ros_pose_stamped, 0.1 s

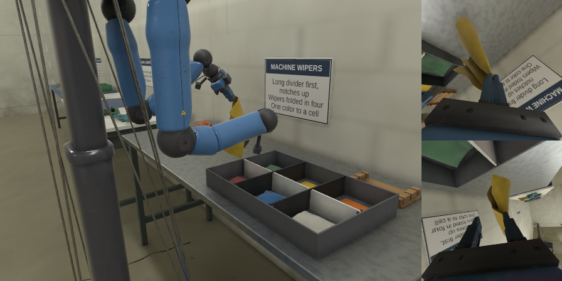R 477 -13 206, 44 82 -38, -88 47 0, 48. L 515 181 304, 64 6 -77, 58 61 54, 2. Base. Camera -247 -909 512, 49 82 -29, 85 -52 -5
right_pose: {position: {x: 0.4772, y: -0.0133, z: 0.2056}, orientation: {x: -0.425, y: 0.712, z: 0.288, w: 0.478}}
right_gripper: {position: 0.0480}
left_pose: {position: {x: 0.5153, y: 0.1806, z: 0.3036}, orientation: {x: 0.404, y: 0.849, z: 0.176, w: 0.294}}
left_gripper: {position: 0.0024}
base: {forward: 0.0000, left: 0.0000, turn_left: 0.000}

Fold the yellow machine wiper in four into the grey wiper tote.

right_pose: {position: {x: 0.4773, y: -0.0133, z: 0.2056}, orientation: {x: -0.425, y: 0.712, z: 0.288, w: 0.478}}
left_pose: {position: {x: 0.5142, y: 0.1814, z: 0.3043}, orientation: {x: 0.340, y: 0.875, z: 0.144, w: 0.312}}
left_gripper: {position: 0.0007}
